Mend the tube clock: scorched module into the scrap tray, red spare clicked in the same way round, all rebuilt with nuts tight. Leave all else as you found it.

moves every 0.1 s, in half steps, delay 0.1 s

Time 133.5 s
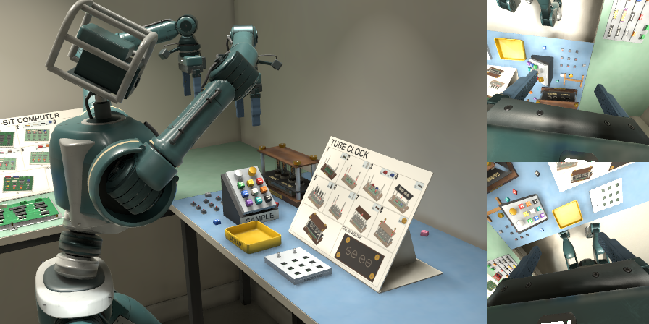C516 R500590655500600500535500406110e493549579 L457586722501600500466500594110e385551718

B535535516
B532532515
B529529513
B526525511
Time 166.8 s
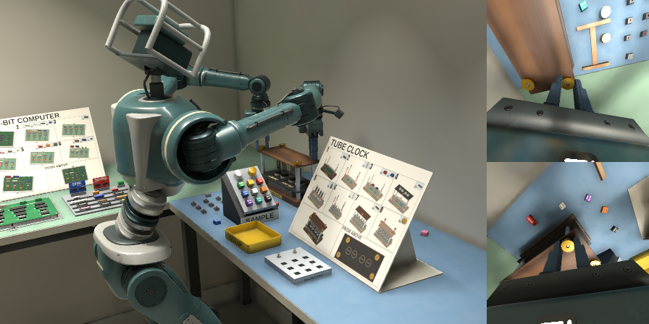C516 R550642731501600500527500404023e534586658 L509641768500600500402500480022e437577788

R497500500499386501500 L500500503503386500500e501486496
R497500500500396500500 L500500503501394499500
R499500499500434500500 L500500503501434499500
R499500499499474501500 L499500501501474501500
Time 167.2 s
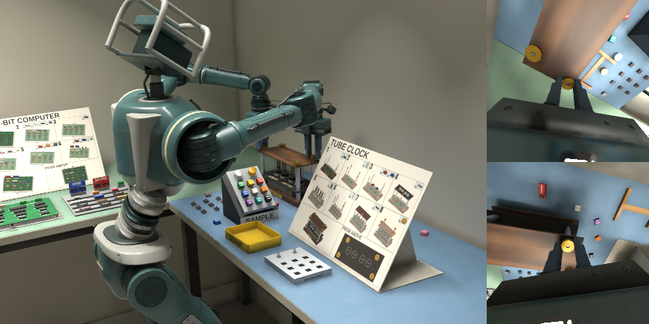C516 R550642731501600500583500444023e534587658 L509641768500600499439500421022e437575787

hold
hold
R497500500500546500510 L499500501500546500510
R499500499500592500509 L499500501500592500500e499506501
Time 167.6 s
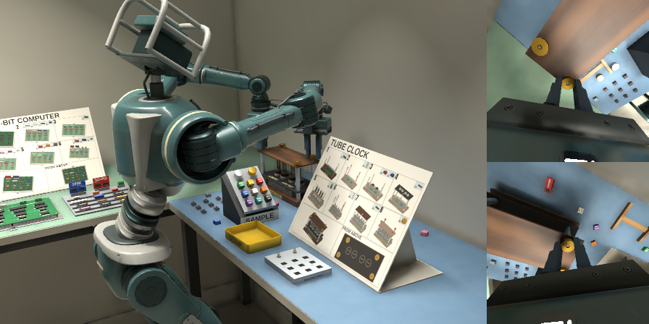C516 R550642731500600500589500454023e534587658 L509641768500600500448500414022e438575787

R500500500500612500500e497490503 L500500500500612500500
R501500501500612500500 L501498499500612500500
R501498501500612500500 L500500500500612500500
R500500500500612500500 L500500500499612501500e499510504
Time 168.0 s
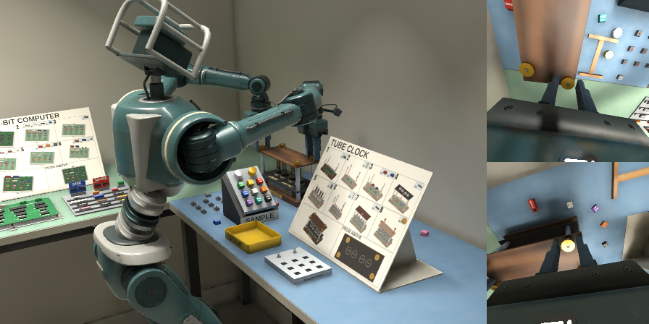C516 R550642731500600500525500403032e534585658 L509641769500600500402500481032e437577788

R501500499500612500500 L500500500499612501500
R499500499500612500500 L501500499499612501500
R500500500500612500500 L500502500497612500500e499506501
R500500500500612500500 L500500500499612499500
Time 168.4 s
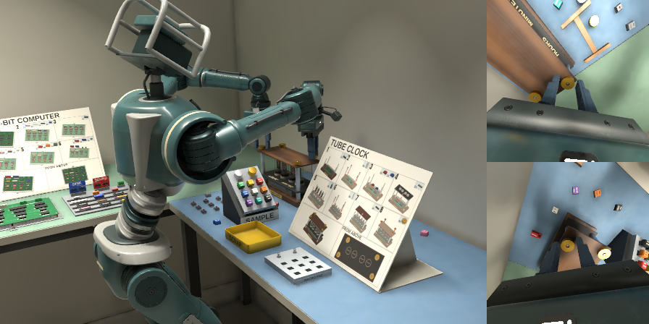C516 R550642731500600500455500411032e533584658 L509641769500600500414500550032e438579789

R500500500500612500500e496488501 L500500500500612500500
R500500500500612500500 L500500500500612500500
R500500500500612500500 L500500500499612501500
R500500500500612500500 L500500500499612501500e501508501
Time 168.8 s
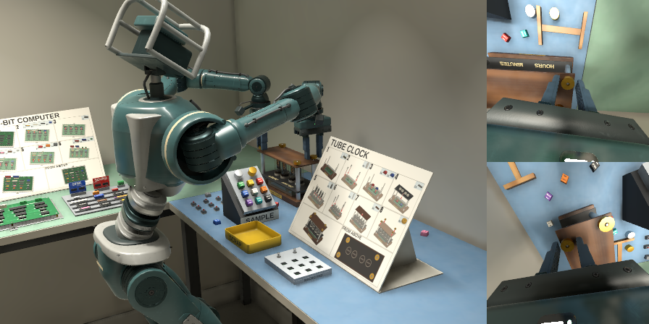C516 R550642731500600500404500472032e533582658 L509641769500600500478500598032e437581789

R500500500500612500500 L500500500500612500500
R500500500500612500500 L500500500499612499500
R500500500500612500500 L500500500499612501500e499504501
R500500500500612500500 L500500500499612501500
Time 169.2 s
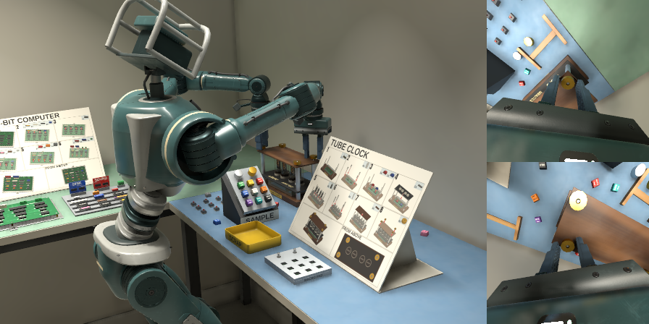C516 R550642731500600500414500551032e532580658 L509641769500600500557500582032e437583790

R500500500500612500500e491484506 L500498500500612500500
R500500500499612499500 L499502501499612499500
R500500500500612500500 L500502500499612499500e499504501
R500500500500612500500 L501500499500612500500
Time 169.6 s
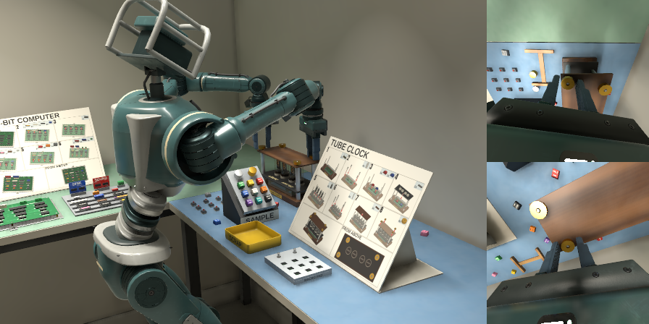C516 R550642731500600500479500598032e531577659 L509641769500600500599500515032e437585790

R501500499500612500500 L501498499500612500500
R500500500499612501500 L500500500499612501500e499506501
R500498500499612501500 L499500501499612501500
R500500500500612500500 L500500500500612500500
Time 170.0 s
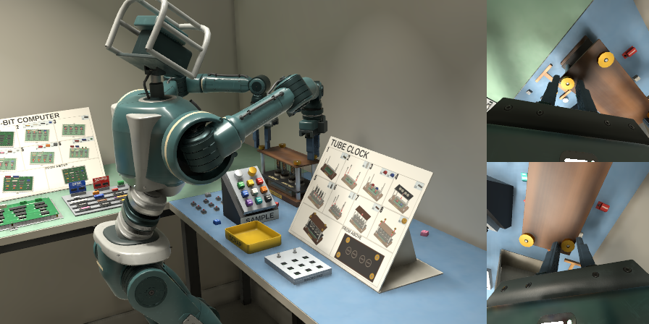C516 R550642731500600500557500582032e529575660 L509641769500600500578500438032e437586790

R500500500500612500500 L500502500499612499500e499504501
R500500500500604500500 L500500500497604500500
R500500500500566500500 L500500500500566500500
L500500500500526500500
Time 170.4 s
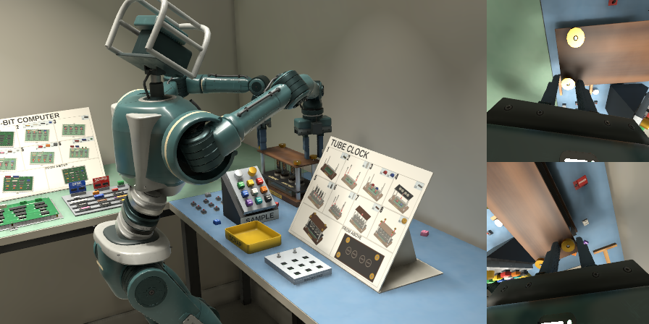C516 R550641731500600500599500516032e528573661 L509641769500600500510500400032e437587790

R500500500500504500500
L500500500
hold
R500500500500492500482 L500500500500492500482
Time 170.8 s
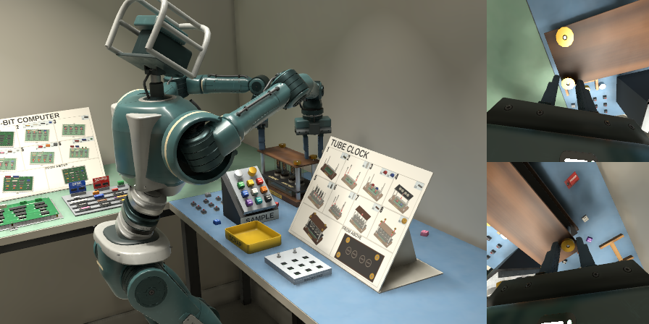C516 R550642731500600500600500504032e527572661 L509641769500600500498500400032e437587790

R500500500500454500500 L500500500500454500500
R500500500500412500500 L500500500500412500500e503490497
R499500501500392500500 L500500500503392500500
R499500501500388500500 L500500500503388500500
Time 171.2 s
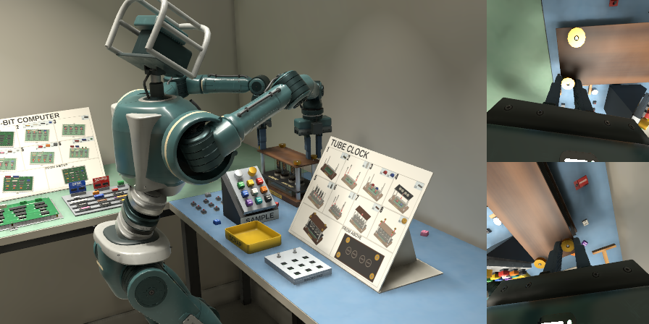C516 R550642731500600500589500545022e529574660 L509641769500600500540500408023e437586790

R499500501500388500500 L500500500500388500500
R499500501500388500500 L500500500500388500500e501492499
R499500501500388500500 L500500500501388501500
R499500501500388500500 L500500500503388500500
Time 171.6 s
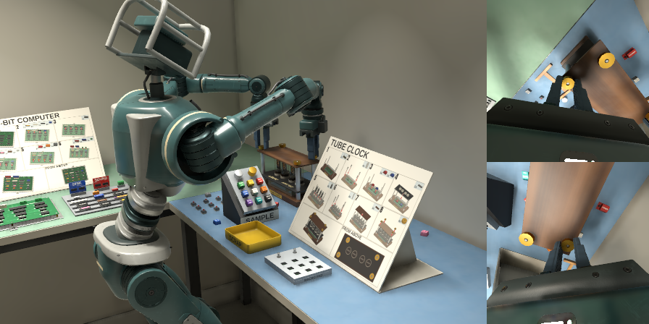C516 R550642731500600500528500596022e530577659 L509641769500600500594500466022e437585790

R499500501500388500500 L500500500503388500500e500488497
R497500500501388501500 L500500500501388501500
R497500500501388501500e504506499 L500500500500388500500
R497500500500386500500 L500500500500388500500
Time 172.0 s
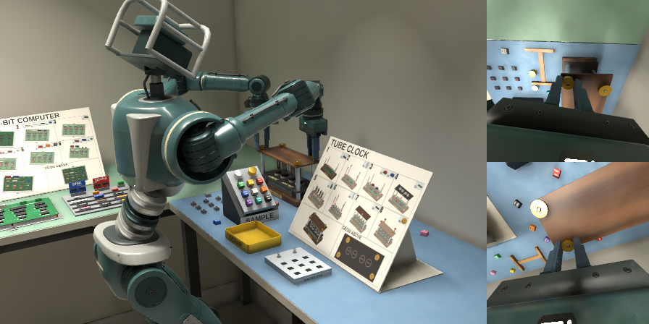C516 R550642731500600500458500591022e531579659 L509641769500600500593500537022e437583790

R497500500500386500500 L500500500501388501500e503490497
R499500499499388501500 L500500500503388500500
R499500499499388501500 L500500500503388500500
R499500499500388500500 L500500500501388499500e500490497
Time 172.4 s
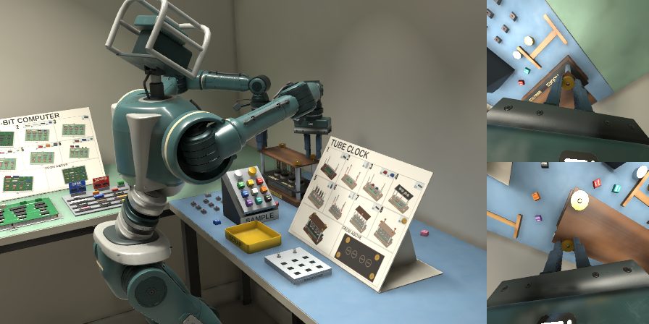C516 R550641731500600500405500530022e532580659 L509641769500600500537500593022e437582789

R499500499500388500500 L500500500501388499500
R500500500499388501500 L500500500501388499500
R500500500499388501500 L499500501501386501500e500490497
R500500500501388501500 L500500500501386501500
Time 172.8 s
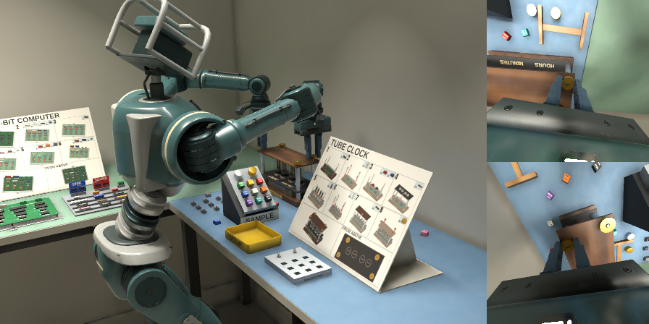C516 R550641731500600500418500442022e533583658 L509641769500600500448500585022e437580789

R500500500501388501500 L500500500503388500500
R500500500500388500500 L500500500503388500500e500488497
R500500500500388500500 L500500500503388500500
R500500500500388500500 L500500500501388501500e501486496
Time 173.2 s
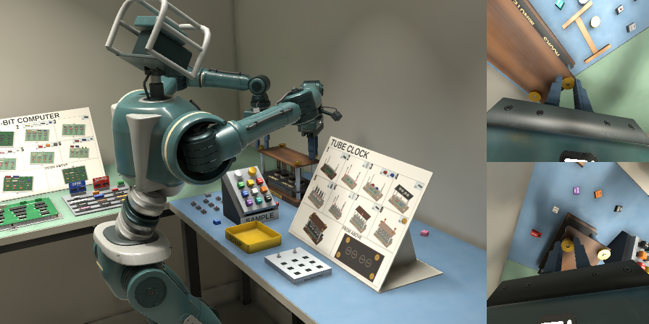C516 R550641731500600500477500403022e534585658 L509641769500600500404500529022e437578788

R500500500500388500500 L500500500500388500500
R500500500500388500500 L500500500501388499500
R500500500500388500500 L500500500501388501490e503486494
R500500500500394500500 L500500500501396501500
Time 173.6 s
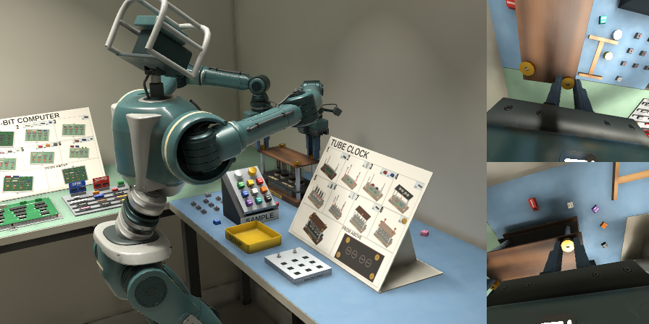C516 R550641731500600500555500417022e534586658 L509641769500600500413500450022e437576788

R499500501500432500500 L500500500501432499500
hold
R499500501500496500500
hold
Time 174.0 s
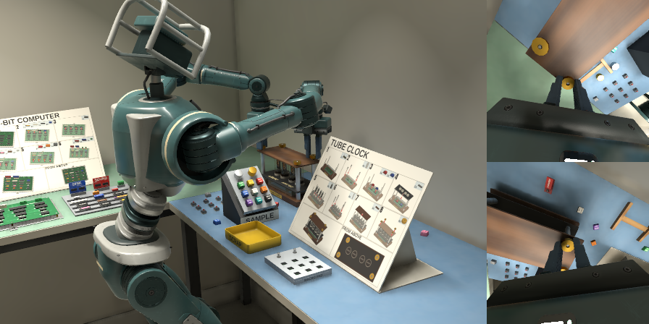C516 R550641731500600500589500454022e534587658 L509641768500600500448500414022e437575787

hold
hold
R499500501500546500510e497490500 L500500500500546500510
R499500501500592500500 L500500500500592500500
R500500500500612500500 L500500503500610500500e500508503
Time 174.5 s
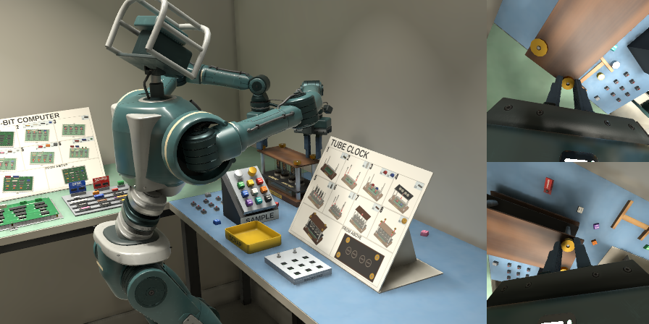C516 R550641731500600500583500444028e534587658 L509641768500600500438500421025e437575787

R501500499500612500500 L501500501500612500500
R501500499500612500500 L500500500500612500500
R500500500500612500500 L499500499499612501500e500510503
R500500500500612500500 L500500500499612501500
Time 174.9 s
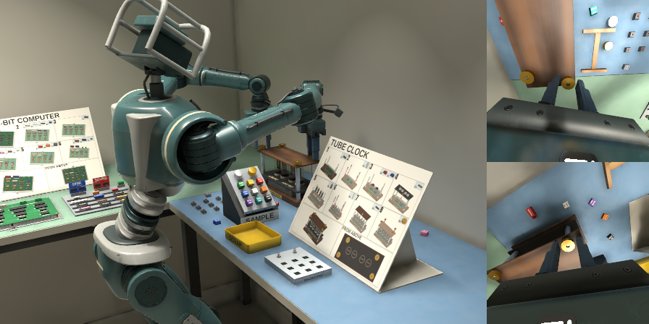C516 R550641731500600500515500401032e534585658 L509641769500600500400500491032e437578788

R500500500500614500500 L500500500500612500500
R500500500500614500500 L500500500499612499500e497508503
R500498500500612500500 L500500500497614500500
R500498500500612500500 L501500501499612501500
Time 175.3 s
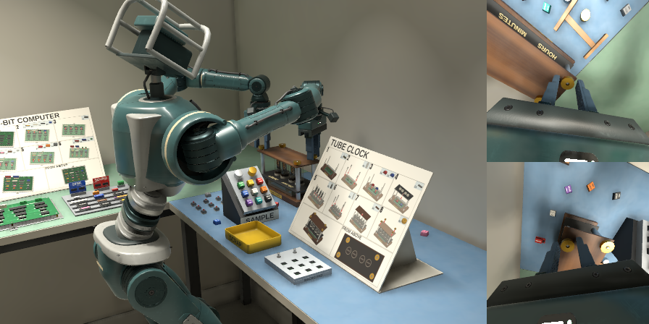C516 R550641731500600500430500429032e533583658 L509641769500600500433500574032e437580789

R500500500500612500500e494486503 L500500500500612500500e503508503
R500502500500612500500 L500500500500612500500
R500500500500612500500 L500500500500612500500e499504501
R500500500500612500500 L500502500499612501500
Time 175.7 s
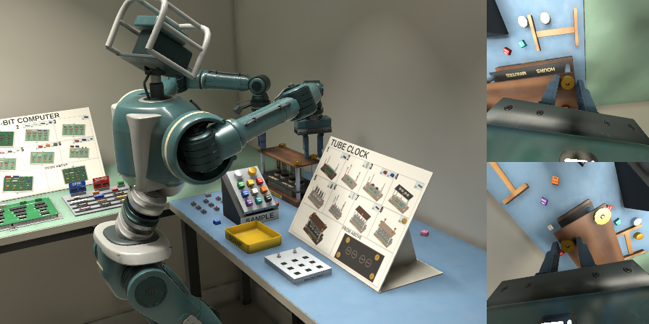C516 R550641731500600500400500492032e532581658 L509640769500600500499500600032e437582789

R500500500500614500500 L500500500499614501500
R500500500500614500500 L500500500499614499500e499506501
R500500500500612500500 L500500500499612499500
R500498500500612500500 L500498500500612500500
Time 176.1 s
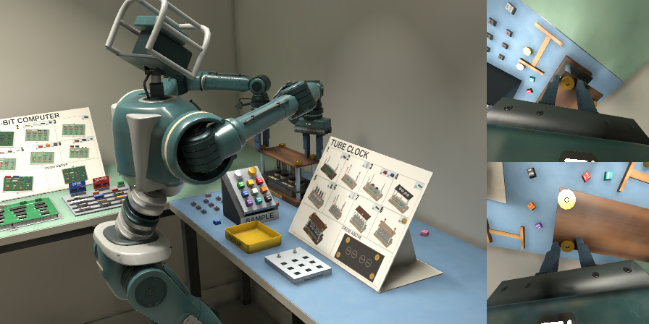C516 R550641731500600500427500568032e532580659 L509641769500600500573500568032e437583790

R500500500499612501500 L500500500500612500500e501506501
R500500500499612501500 L500500500499612501500
R500500500499612499500 L500500500499612501500
R500500500499612499500 L500502500500612500500e500502500
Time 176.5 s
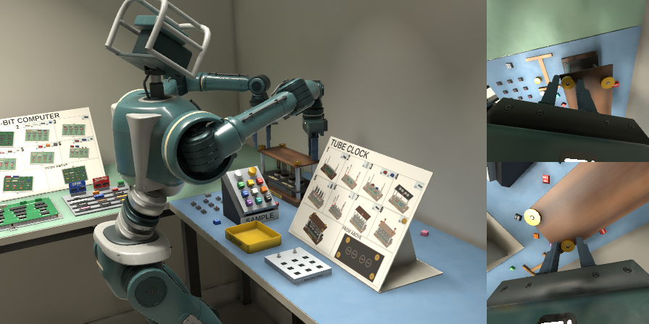C516 R550641731500600500500500600032e531578659 L509640769500600500600500493032e437585790

R500500500500612500500 L500500500499612499500
R500500500500612500500e489484506 L500500500497614500500
R500500500500606500500 L500500500500606500500
R500500500500568500500 L500500500500566500500
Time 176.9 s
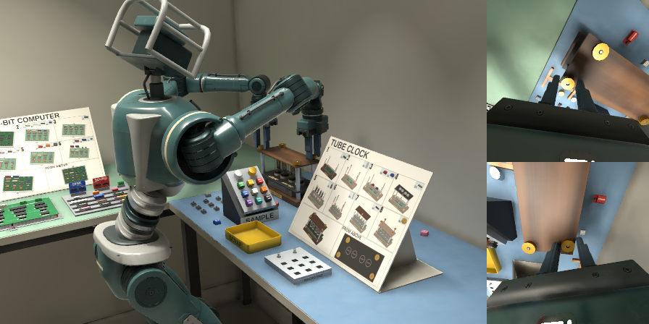C516 R550641731500600500580500560032e528574660 L509641769500600500555500416032e437586790

L500500500500526500500
hold
hold
R500500500500454500482 L500500500500452500482
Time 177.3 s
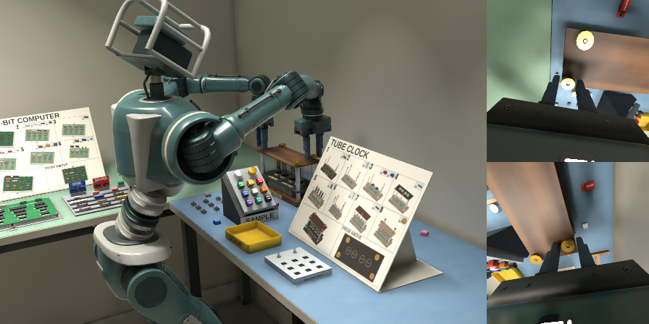C516 R550641731500600500590500543032e528574660 L509641769500600500536500407032e437587790

R500500500500410500500 L500500500500408500500e499490499
R500500500500390500500 L500500500500390500500
R500500500500388500500 L500498500503388500500
R500500500500388500500 L500498500503388500500e501492499
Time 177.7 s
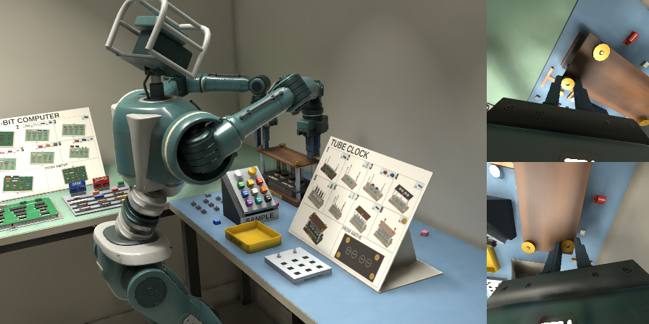C516 R550641731500600500557500582024e529575660 L509641769500600500578500438024e437586790

R500500500500388500500 L500498500503388500500
R500500500500388500500 L500498500501388501500e499490499
R500500500500388500500 L500498500500388500500
R500500500500388500500 L500498500501388501500e499492499
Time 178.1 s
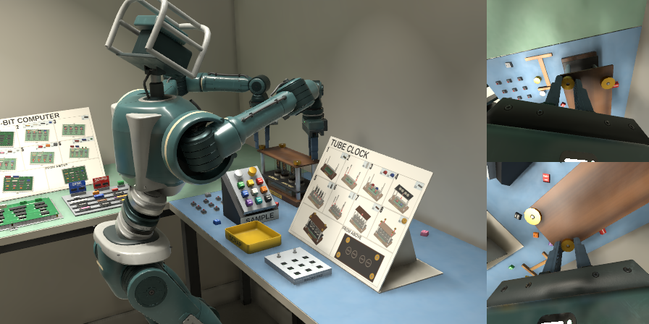C516 R550641731500600500479500598024e531578659 L509641769500600500599500515024e437584790

R499500501500388500500 L500498500501388501500
R500500500500388500500 L500498500501388501500e500488497
R500500500500388500500 L500498500500388500500
R500500500500388500500 L500498500501388499500
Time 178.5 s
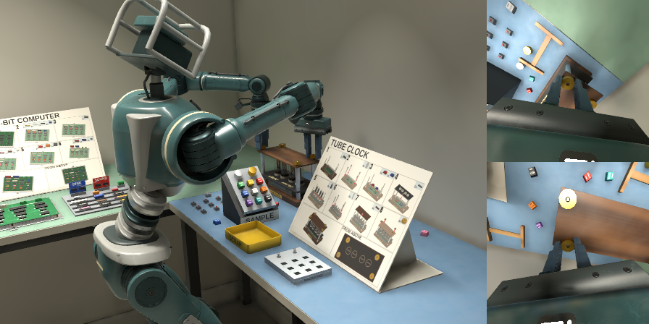C516 R550641731500600500409500542024e532581658 L509641769500600500548500588024e437582789

R500500500500390500500 L500498500503388500500e500488497
R500500500501390501500 L500498500503388500500
R500500500500388500500 L500498500503388500500
R500500500500388500500 L500498500501390499500e500488497
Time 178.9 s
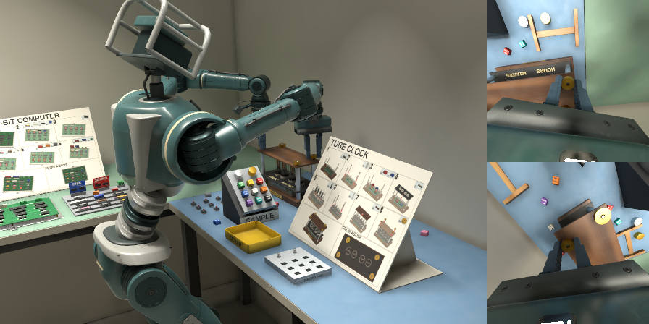C516 R550641731500600500407500463024e533583658 L509641769500600500468500595024e437581789

R500500500500388500500 L500498500503390500500
R499500499500388500500 L500498500503388500500
R499500501500388500500e499502501 L499500501500388500500e500490497
R499498501499388501500 L499500501500388500500
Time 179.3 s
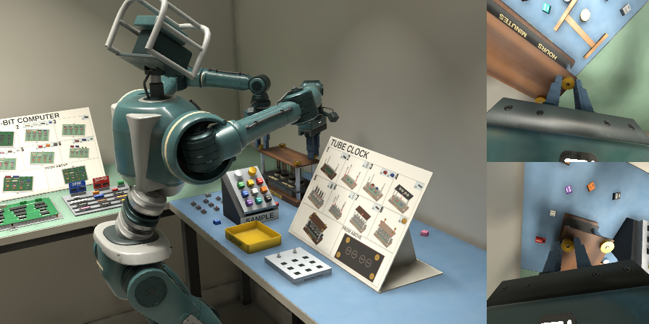C516 R550641731500600500464500407024e534584658 L509640769500600500409500542024e437578788

R500498500500388500500 L500498500500388500500
R500498500500388500500 L500498500503388500500e501486496
R500498500500388500500 L500498500501388499500
R500498500500388500500 L500496500501388499500
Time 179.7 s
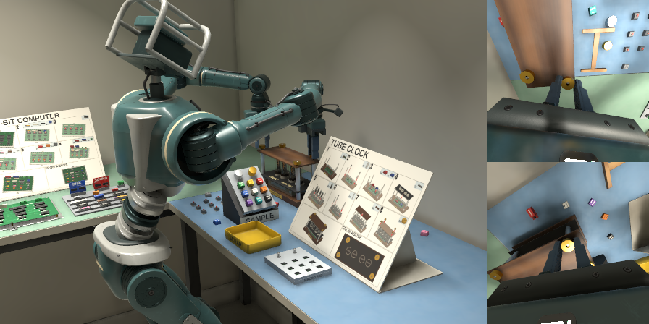C516 R550641731500600500535500406024e534585658 L509640769500600500404500472024e437577788

R500498500500396500500 L499498501500396500500e500484494
R500498500500434500500 L500498500500434500500
L500498500500474500500
R500500500500496500500 L500500500
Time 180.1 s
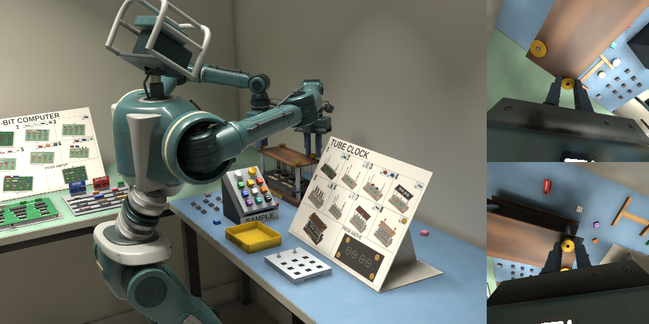C516 R550641731500600500586500449024e534586658 L509640769500600500444500417024e437574787

R500500500
hold
R500498500 L500498500
R500486500 L500490500
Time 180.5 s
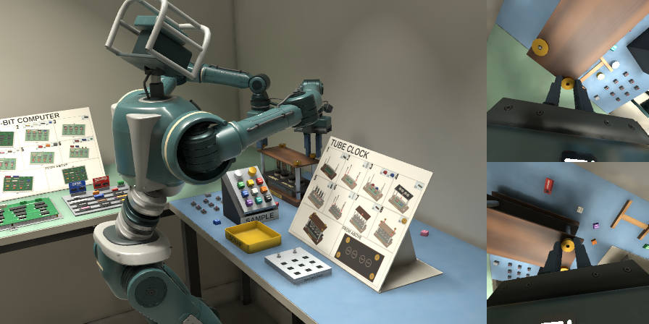C516 R550641731500600500587500451024e534586658 L509640769500600500446500416024e437574787

R499470499 L499480501500504500500
R497448497500502500500 L499476504500514500500
R494436489500506500500 L499476510500528500500
R480446457500524500500 L497482514500540500500
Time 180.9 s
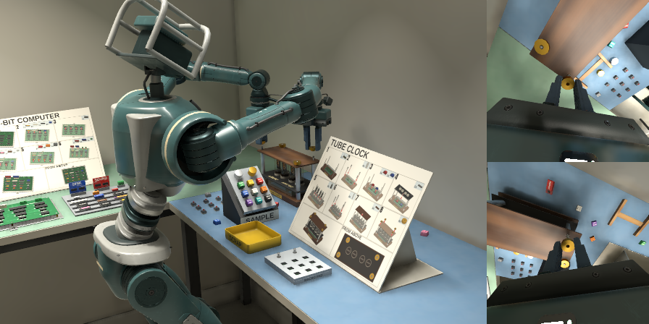C516 R549633730500600500587500450024e534583658 L509636769500600500440500420024e437573787

R467468421500542500500 L497486517500548500500
R460484394499556501500e542468389 L496490518500556500500
R457496380499564501500e535470379 L496494521500566500500
R463504371499568501500e526478373 L496496524500570500500
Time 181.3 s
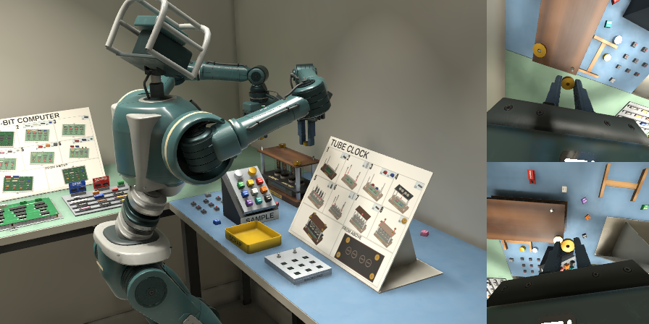C516 R542626713501600500566500425024e540576642 L508633773500600500414500448024e435574788

R471506365499570501500e516486369 L496496524500572500500
R482506363499572501500e505490366 L496496524500572500500
R491504363499574501500 L493496524499572501500
R497504363499574501500 L494496525499572501500
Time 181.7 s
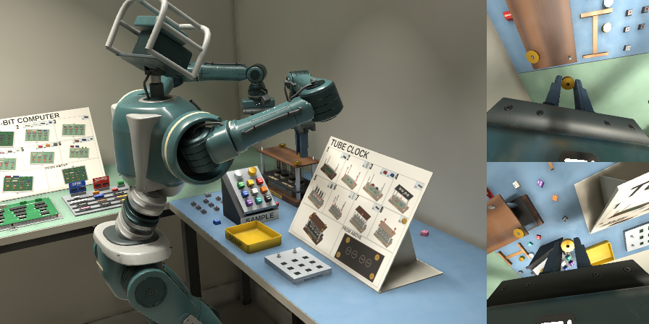C516 R537627682501600500514500401024e543572607 L507632779500600500400500505024e433577789

R498506361499574501500 L496498524500572500500e494504503
R499506360499574501500 L494500523500572500500e494504503
R501504361499574501500 L494498523500572500500e494506503
R499504363499574501500 L496502524500572500500e494508503
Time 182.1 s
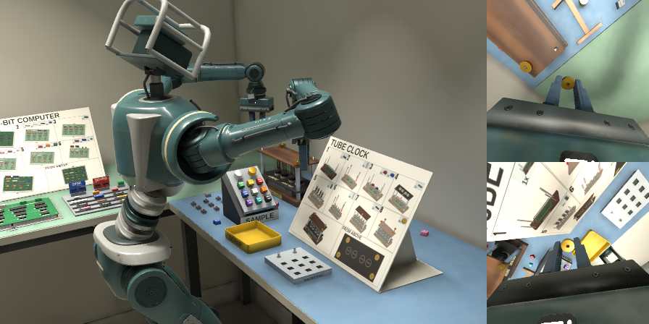C516 R536628653501600500462501408024e535577578 L506632784500600500416500555024e431578790

R499506363499572501500 L496506524500572500500e494506503
R502506363499572501500 L494510525500572500500
R508504363497574500500 L496518524500572500500
R518504364499574499500 L494530523500570500500
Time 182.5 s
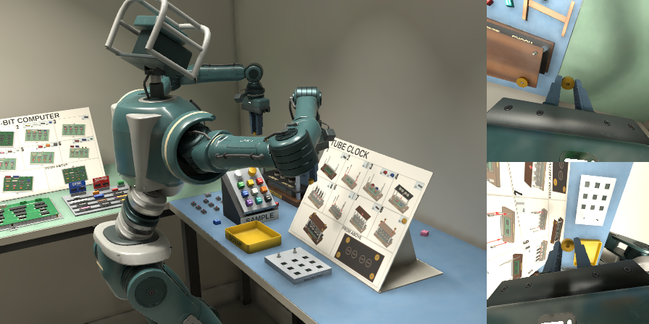C516 R536629628500600501425500434024e522587559 L505633789500600500450500587024e430580790

R528506366499572499500 L494544523500566500500
R537514370499568501500 L496556518500556500500
R545526377499564501500 L498566516500546500500
R542554403499552501500 L499576510500532500500e503520503
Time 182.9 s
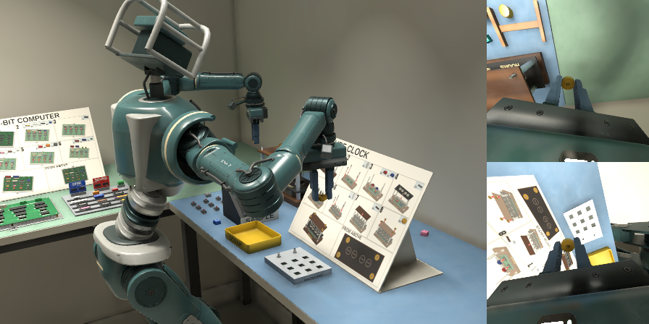C516 R542631600500600501402500480024e503603545 L504643793500600500492500600024e429585792

R529586429497536500500e446514483 L497582506500518500500
R517606458499522499500e452506486 L499584501
R509612477499510499500e465506490 L500584500
R504612493e480504494 L500572500
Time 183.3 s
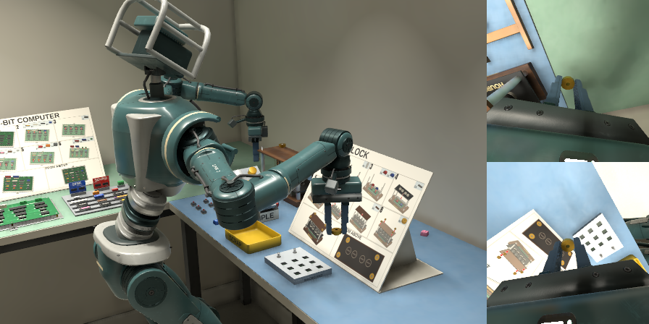C516 R547649587500600500400500503024e491608541 L504661794500600500504500600024e431590792

R501610499e492500497 L500558500
R499592499 L500544500
R499570499 L499534501
R500548500 L500526500
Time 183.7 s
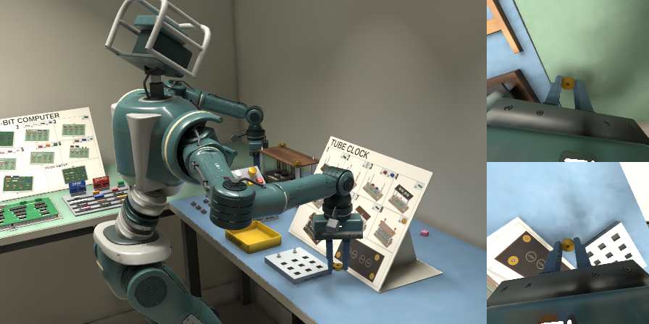C516 R548671587500600500400500504024e489608541 L504673794500600500504500600024e433595792

R500534500 L500518500
R501520499 L499510499500502500500
hold
hold
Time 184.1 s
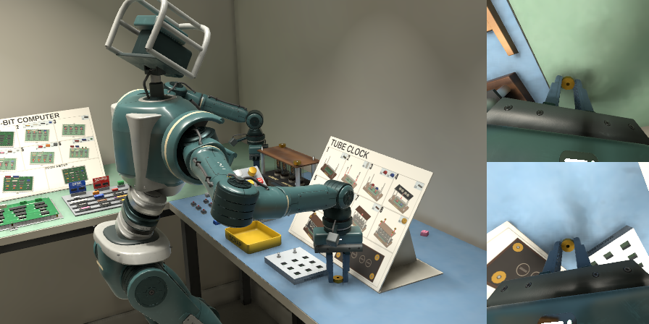C516 R548677587500600500400500504024e491607541 L504676794500600500505500600024e433596792

R500502500
R500504500
hold
hold
R500502500 L500502500
R500502500500500500514 L500500500500500500514
R500500500
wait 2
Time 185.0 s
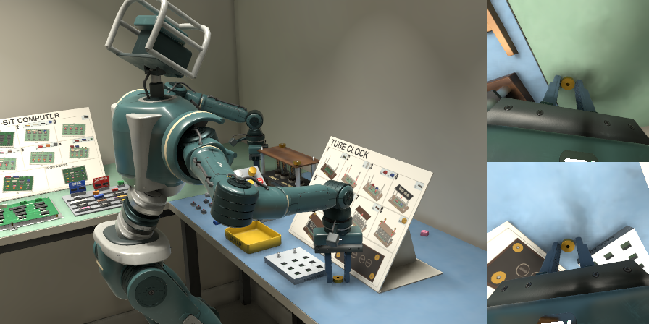C516 R548677587500600500400500503035e491607541 L504676794500600500505500600033e433596792

R500496500 L500496500
R500474500 L500474500
R500448503500502500500 L501448499500504500500
R496422507500504500500e494508500 L507426493499526501500
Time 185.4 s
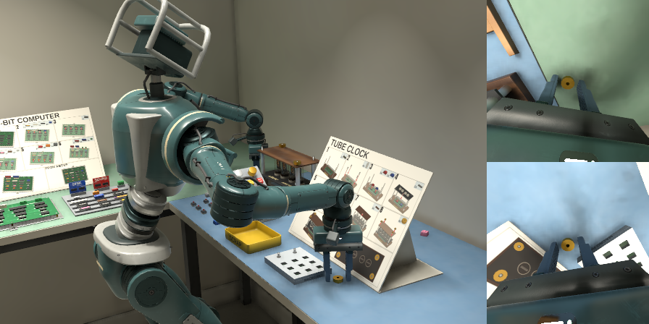C516 R548675587500600500400500504038e490607541 L504674794500600500505500600038e433596792

R490408518500510500500e497512500 L516412487499554501500
R471418548500528500500 L521408482500574500500
R453438580500548500503 L524410479500582500500
R444458603499562501500 L524412479499586501500
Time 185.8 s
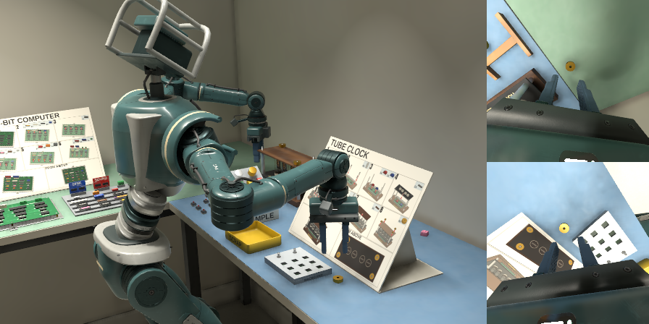C516 R545657592501600500401501514038e490608541 L507656792501600500538500592038e432590792

R447468614500568503500 L526412480499588501500e523466489
R454474621501572501500 L526412480500588500500e524466487
R464476626501574501500 L524412479500588500500e526468486
R474476627501574501500 L524414479499588501500e528468483
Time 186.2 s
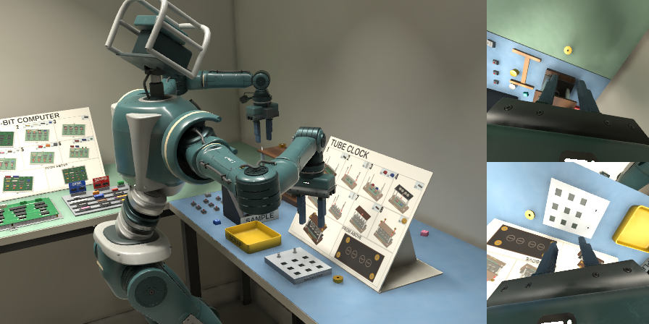C516 R533649618501600500423501563041e512598550 L512635786500600500590500544038e438582789

R482476630501576501500 L527416479499588501500e531468480
R485474633500576500500 L527418479500588500500e533470479
R485474633501576499500 L524422479499588499500e530472479
R488474633503576500500e567438636 L524432479499588499500e531476478
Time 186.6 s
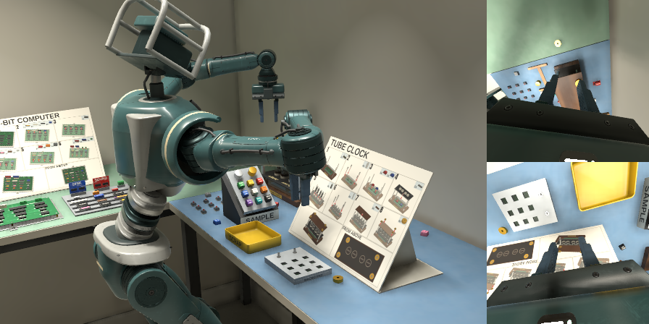C516 R530644642500600499461501592041e530587568 L517619782500600500599500489038e443576786

R488474633503574500500e549442637 L524442479500588500500e533480479
R488474633503574500500e533450639 L524460479500588500500e534486480
R489474631501576501500e519458636 L523480480500586500503e528494483
R496474633501576501500 L521508482500580500500e521506490
